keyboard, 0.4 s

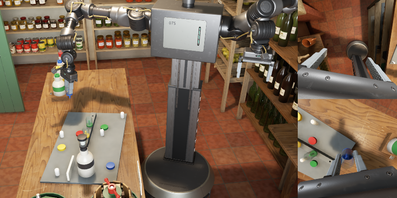R -454 1001 1590, -11 99 -10, -68 0 73, 34. L 446 684 1206, 0 100 0, -97 0 24, 110. Base. Camera 1187, 0 55 83, 100 -1 0

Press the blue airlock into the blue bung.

R> a33 r19 w89 e1 x13
